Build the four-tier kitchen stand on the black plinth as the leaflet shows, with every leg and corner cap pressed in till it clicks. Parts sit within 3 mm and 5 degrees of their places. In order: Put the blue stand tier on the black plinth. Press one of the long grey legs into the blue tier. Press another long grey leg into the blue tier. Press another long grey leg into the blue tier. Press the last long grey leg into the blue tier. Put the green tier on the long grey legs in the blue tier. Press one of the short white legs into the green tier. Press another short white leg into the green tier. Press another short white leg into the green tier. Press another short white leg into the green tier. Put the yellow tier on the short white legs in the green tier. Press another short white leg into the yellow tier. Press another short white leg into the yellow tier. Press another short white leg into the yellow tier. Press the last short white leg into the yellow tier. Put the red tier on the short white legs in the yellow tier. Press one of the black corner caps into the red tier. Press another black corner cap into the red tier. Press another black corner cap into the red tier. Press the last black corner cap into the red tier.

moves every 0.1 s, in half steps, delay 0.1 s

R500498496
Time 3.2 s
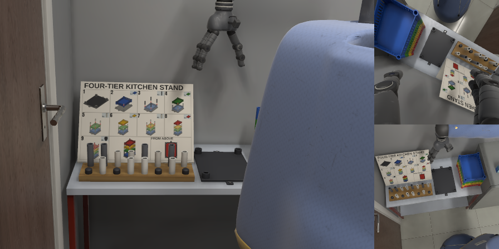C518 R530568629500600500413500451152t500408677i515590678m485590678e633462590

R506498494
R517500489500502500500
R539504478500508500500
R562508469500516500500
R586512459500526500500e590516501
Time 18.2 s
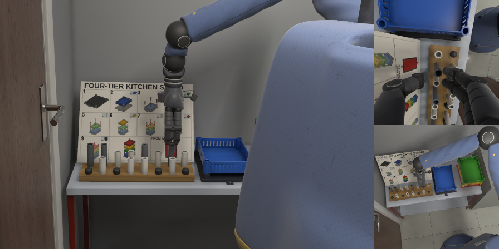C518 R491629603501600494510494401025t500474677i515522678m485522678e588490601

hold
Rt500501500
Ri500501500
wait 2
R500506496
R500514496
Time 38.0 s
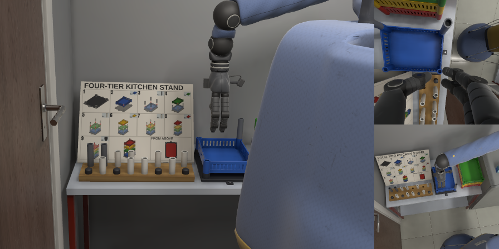C518 R525613594501600494510494401023t500477676i515522678m485522678e626491608

R376512501e385518492
R376512501e387518486
R376510501e387520482
R378510503e389524478
R378512503e388526472
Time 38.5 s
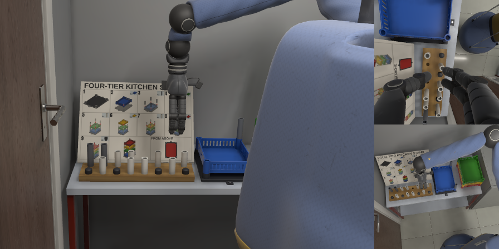C518 R491617594501600493510493401023t500477676i515523678m485522678e594495605

R378514503e388530466
R376510503e388530458
R378510501e387532452
R382512500e389534448
R394514502
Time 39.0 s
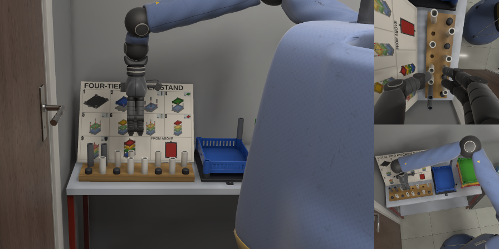C518 R458620596501600493510493401023t500477676i515523678m485522678e562501594

R410518503
R430520502
R448520503
R472520502
R488514501
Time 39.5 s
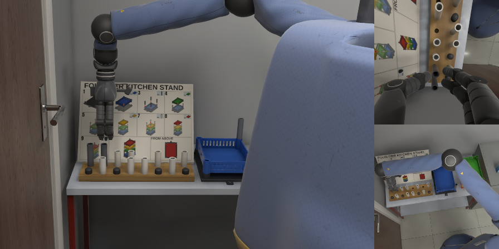C518 R435626596501600493510493401023t500477676i515523678m485522678e540510582

R498506498
hold
hold
hold
hold
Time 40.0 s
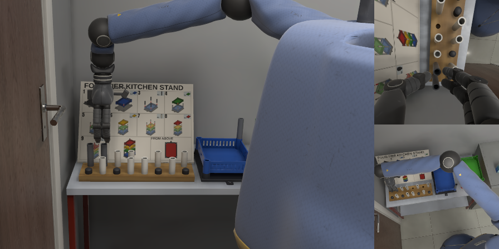C518 R434628596501600494510494401023t500477676i515523678m485522678e539512582

hold
hold
R500498498
hold
R502498500
hold
R502498498
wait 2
R500508498
R502518498
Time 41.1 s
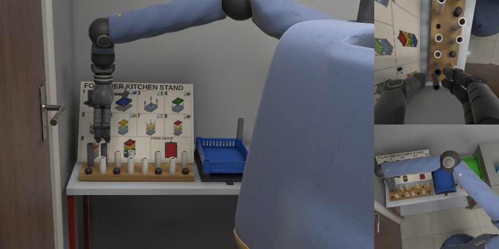C518 R434628597500600494510494401023t500477676i515523678m485522678e539512582

R502526498
R500528500t500503500i500496500m500495500
R500526498t500504500
R500520496i500496501m500495500
R500512496t500504500i500496500m500494499
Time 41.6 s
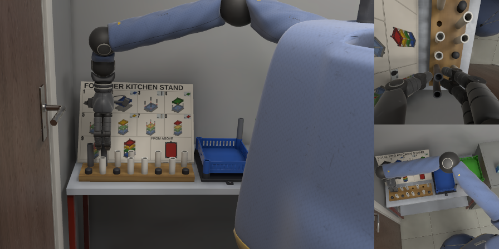C518 R434635597501600494510494401018t500479676i515520678m485519678e539516583

R500506498t500504501i500495500m500495500
Rt500501501i500494500m500495500
Rt500504498i500495498m500497498
Rt500516492i500487494m500489494
Rt500527486i500480491m500481491
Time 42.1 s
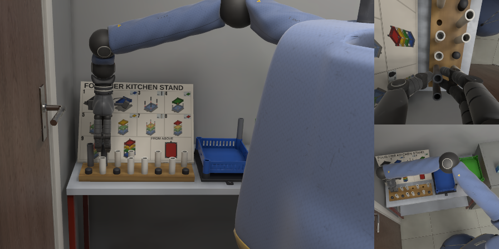C518 R434637597501600494510494401011t500481677i515516678m485514678e538518583

R500496498t500528485i500478490m500481491
R500490498t500527486i500477490
R502482498m500483493
R502474498i500477489
R500464498m500484493
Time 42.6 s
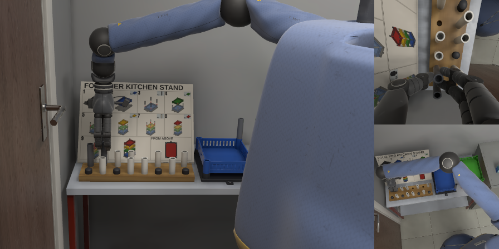C518 R434635597500600494510494401006t500484675i515516678m485510676e539517583

R500446498500492500500e495468484
R504428500500480500500
R527412511500462500500
R549408523500448500500
R566416534500440500500
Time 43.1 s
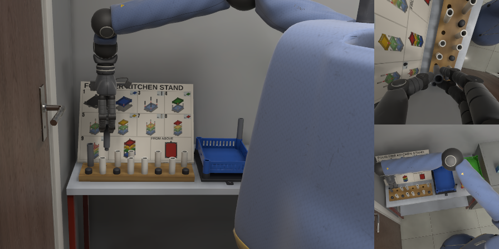C518 R438618599501600495530494405006t500484675i515516678m485510676e542505581

R572430536500438498500
R572440536500438498500
R568450532500436500500e544436492
R572466534500436500500e546446497
R574482534500438498500e547474515
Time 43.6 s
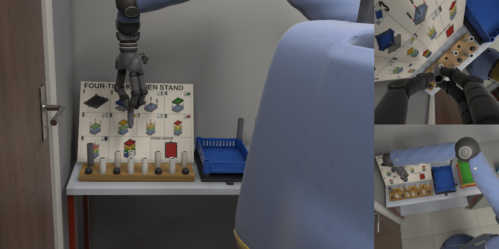C518 R457602608504600497578495438006t500484675i515516678m485510676e556483581

R574494536500438498500e552496533
R574500536500438498500e554504535
R572498534500438498500e556506535
R572496532500438498500e556500529
R572496532500436500500e558500529
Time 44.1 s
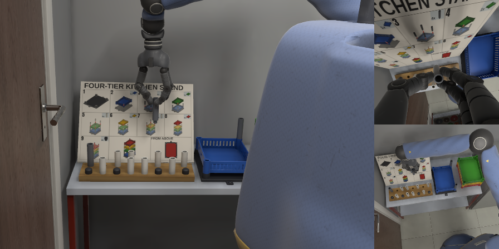C518 R477601618505600499599495491006t500484675i515516678m485510676e573479588

R572498534500436500500e562508533
R574498536500438498500e564510533
R576498536500438498500e561500523
R578496538500436500500e569502524
R580496540500436500500e576506526
